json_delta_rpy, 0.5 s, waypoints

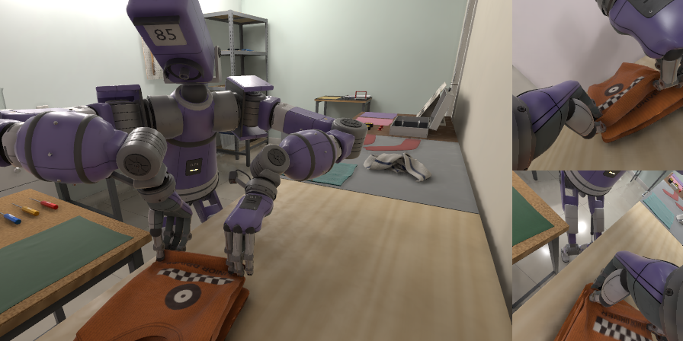R 391 -176 66, 23 -25 -94, -62 70 -34, 3, tips 15 34 125, 20 52 126, 7 53 126, -13 46 121. L 508 -72 68, 23 -26 -94, -62 70 -34, 3, tips 15 -32 124, 22 -50 126, 4 -50 127, -13 -47 122. Base. Camera 919 -247 418, -83 45 -34, 48 88 -2

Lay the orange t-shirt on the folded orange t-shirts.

{"right": {"position": {"x": -0.8, "y": 1.1, "z": -1.1}, "rotation": {"roll": 0.1, "pitch": 0.5, "yaw": 0.0}, "grip": 0.00, "thumb": {"thumb_x": 4.8, "thumb_y": 36.0, "thumb_z": -17.6}, "index": {"index_x": -1.0, "index_y": -19.0, "index_z": -9.0}, "middle": {"middle_x": -1.7, "middle_y": -8.9, "middle_z": -5.0}, "ring": {"ring_x": 0.5, "ring_y": -0.7, "ring_z": -0.9}}, "left": {"position": {"x": -0.7, "y": 0.9, "z": -0.9}, "rotation": {"roll": 0.1, "pitch": 0.1, "yaw": 0.0}, "grip": 0.00, "thumb": {"thumb_x": 3.8, "thumb_y": -34.8, "thumb_z": -16.0}, "index": {"index_x": -2.8, "index_y": 20.6, "index_z": -10.2}, "middle": {"middle_x": 1.3, "middle_y": 10.8, "middle_z": -7.3}, "ring": {"ring_x": 0.0, "ring_y": -2.5, "ring_z": 0.5}}, "base": {"forward": -0.1, "left": 0.0, "turn_left": 0.0}}
